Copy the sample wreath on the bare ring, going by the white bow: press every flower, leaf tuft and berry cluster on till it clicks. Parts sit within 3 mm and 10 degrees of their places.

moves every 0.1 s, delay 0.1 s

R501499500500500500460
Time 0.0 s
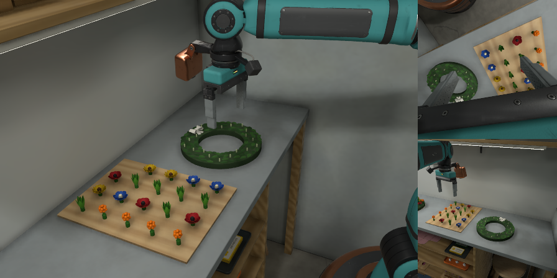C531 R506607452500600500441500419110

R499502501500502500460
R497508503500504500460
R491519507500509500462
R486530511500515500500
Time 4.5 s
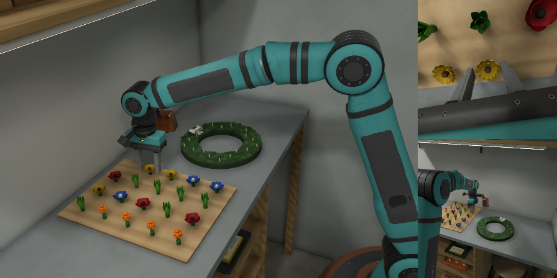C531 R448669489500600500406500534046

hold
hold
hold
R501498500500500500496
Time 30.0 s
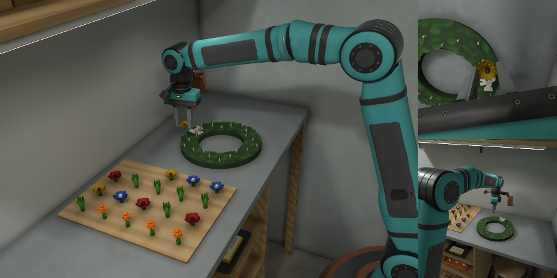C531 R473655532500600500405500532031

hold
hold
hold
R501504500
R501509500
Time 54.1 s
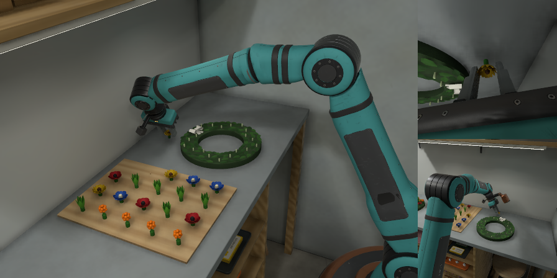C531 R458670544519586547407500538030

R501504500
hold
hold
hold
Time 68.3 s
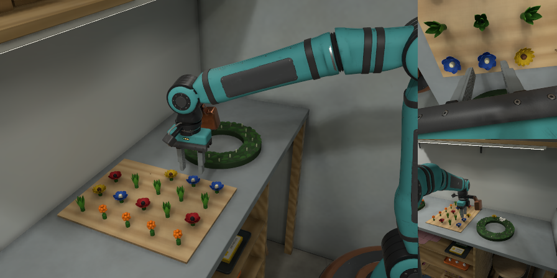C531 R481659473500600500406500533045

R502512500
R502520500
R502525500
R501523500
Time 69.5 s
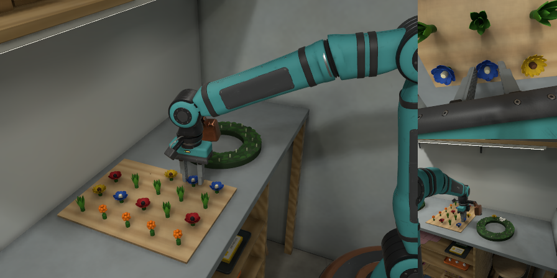C531 R482669473500600500406500533036

hold
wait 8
R501494500
R501487500
R501475500
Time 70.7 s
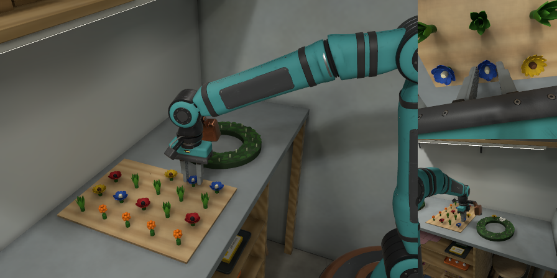C531 R482668473500600500406500533032

R501464502
R502453510500503500500
R502448522500505500500
R502457542500508500500
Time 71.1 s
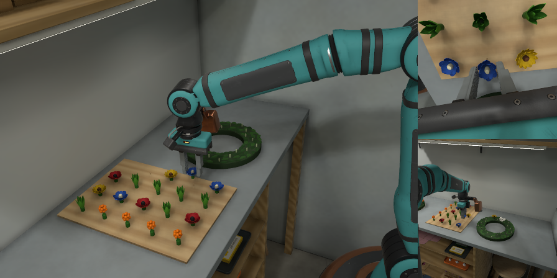C531 R482658474500600500406500534032

R502471559500509500500
R502488571500511500500
R503501576500511500500
R503511574500511500500
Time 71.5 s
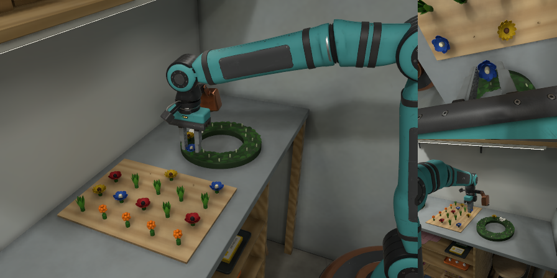C531 R481649488500600500409500542032

R503517569500510501500
R503518556501508501500
R502514541501506500500
R502509524
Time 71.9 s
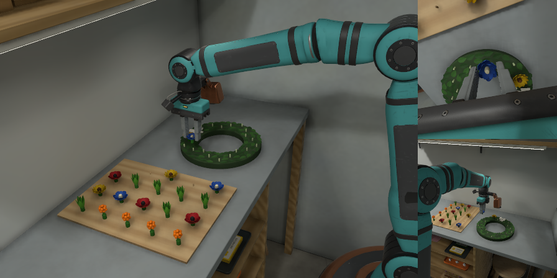C531 R480654512500600499415500552032

hold
hold
hold
hold
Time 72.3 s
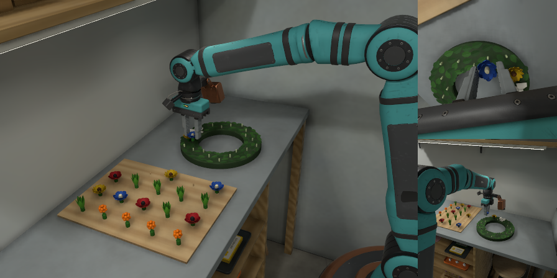C531 R480656516500600500416500554032

R500505500
R500512500
R500519500
R500523500500500501500
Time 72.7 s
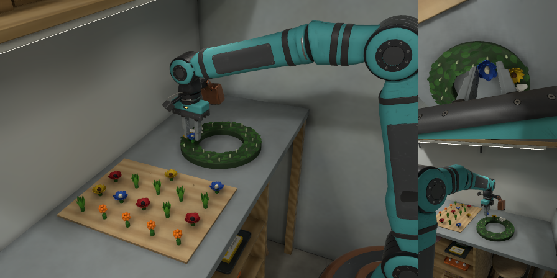C531 R480658516500600500416500554032

R500524500
R501523500500500501490
R501520499500500500490
R501518499500500500490
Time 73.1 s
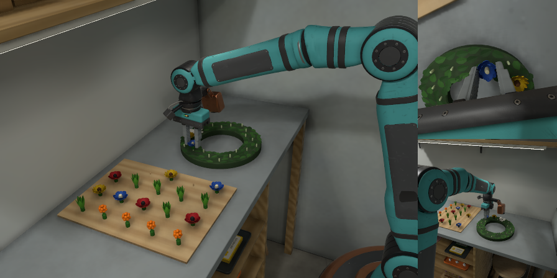C531 R480665516499600500416499554027

R501516499500500499490
R501511499500500499490
R501506500500500499490
R501502500500500500490
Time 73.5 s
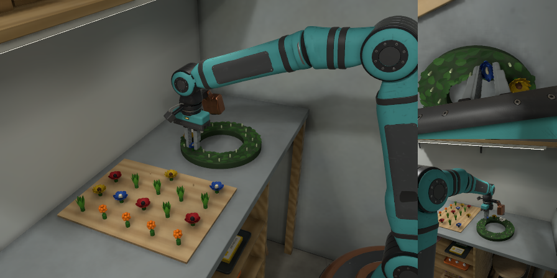C531 R480666516500600500416499554019

R501501500500500500491
R501501500500500500491
R501501500500500500491
hold
hold
R501499500
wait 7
R501499500500500500527
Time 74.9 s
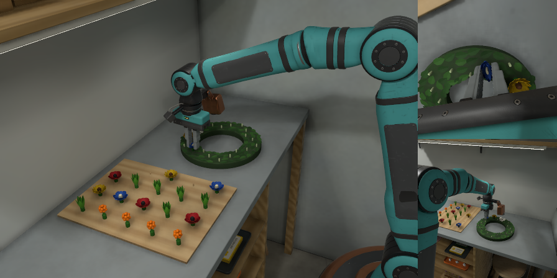C531 R480666516500600500416500554016

hold
hold
hold
R501496499
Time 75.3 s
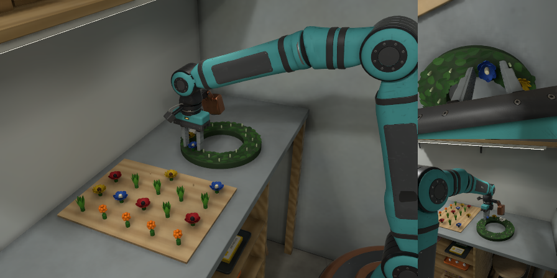C531 R480666516500600500416500554043

R501492499
R500484498
R497471493
R492462484500499500500
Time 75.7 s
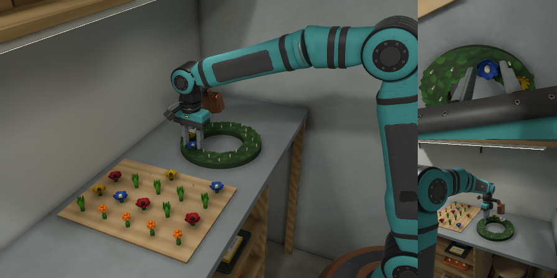C531 R480663516500600500416500554043

R484464467500497500500
R476472452500495500500
R470483441500494500500
R467491435499494500503
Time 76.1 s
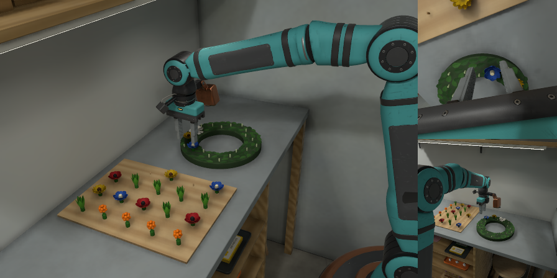C531 R475654506500600500414500551043

R466495433499493500500
R466498433499493500500
R466500432500493500500
R466502432500493501500
